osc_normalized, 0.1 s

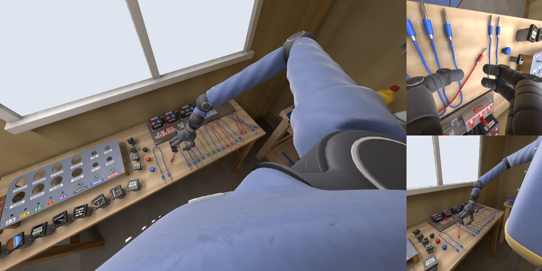R 547 -52 79, -7 54 -84, 9 84 53, 35, tips 0 -32 159, 15 26 160, -15 25 160. Base. Head -24 57. Camera 121 -36 855, 50 -22 -84, -40 -92 0

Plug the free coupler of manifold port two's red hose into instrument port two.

[-0.015, 0.046, 0.003, -0.060, 0.072, 0.028, 0.66, 0.000, 0.012, 0.000, 0.000, 0.000, 0.000, 0.000, 0.000, 0.000, 0.000, 0.000, 0.000, 0.000, 0.000]
